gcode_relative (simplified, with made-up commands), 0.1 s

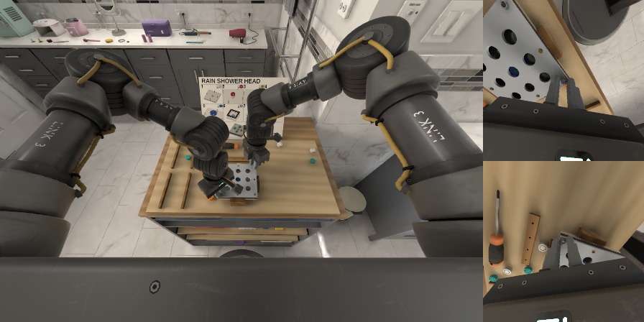R 506 -52 89, 0 0 -100, -84 -55 0, 15. L 376 80 89, 0 -1 -100, -68 74 -1, 15. Base. Head 0 54. Camera 123 0 648, 58 0 -81, 0 -100 0

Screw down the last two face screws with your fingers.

T1 G91 G1 X0.0 Y0.0 Z0.0 A0.0 B0.0 C11.1 S14.8
T2 G91 G1 X0.3 Y0.1 Z-0.2 A0.0 B-0.1 C9.0 S14.7
